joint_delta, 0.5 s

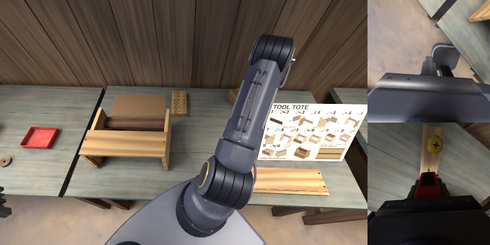R joints 51 41 -20 62 5 59 -59, 309 -709 186, 0 -3 -100, -13 -99 3, 42. L joints 3 12 -10 112 -22 53 0, 387 319 283, 1 1 -100, 0 -100 -1, 0. Torso joints 591. Base. Head -38 56. Camera 29 -45 832, 44 -34 -83, -61 -79 0

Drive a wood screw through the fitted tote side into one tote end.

R464440492488480575525490 L500501500500500500500500 B500500500 E500500
